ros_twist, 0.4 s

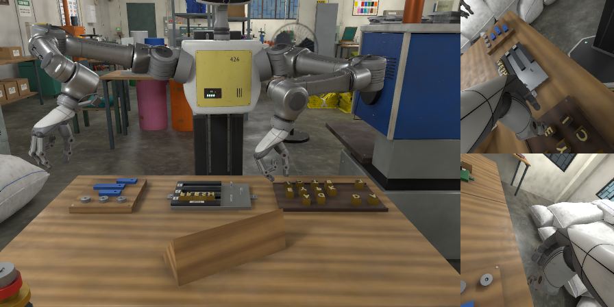R 525 -520 133, 0 1 -100, 61 -79 0, 29, tips 15 28 134, 25 73 135, 7 73 135, -11 44 72. L 571 97 73, 8 38 -92, 19 90 39, 14, tips 15 -29 134, 17 -72 136, 7 -47 80, -11 -43 71. Base. Camera 1478 -184 478, -93 14 -34, 15 99 0

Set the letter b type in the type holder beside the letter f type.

right_twist: {linear: {x: 0.000, y: 0.000, z: 0.000}, angular: {x: 0.00, y: 0.00, z: 0.00}}
right_gripper: {position: 0.029}
right_thumb: {thumb_x: 0.000, thumb_y: 0.000, thumb_z: 0.000}
right_index: {index_x: 0.000, index_y: 0.000, index_z: 0.000}
right_middle: {middle_x: 0.000, middle_y: 0.000, middle_z: 0.000}
right_ring: {ring_x: 0.000, ring_y: 0.000, ring_z: 0.000}
left_twist: {linear: {x: -0.027, y: 0.215, z: -0.013}, angular: {x: -0.32, y: 0.25, z: -1.81}}
left_gripper: {position: 0.014}
left_thumb: {thumb_x: 0.000, thumb_y: 0.000, thumb_z: 0.000}
left_index: {index_x: 0.000, index_y: 0.000, index_z: 0.000}
left_middle: {middle_x: 0.000, middle_y: 0.000, middle_z: 0.000}
left_ring: {ring_x: 0.000, ring_y: 0.000, ring_z: 0.000}
cmd_vel: {linear: {x: 0.000, y: 0.000}, angular: {z: 0.000}}
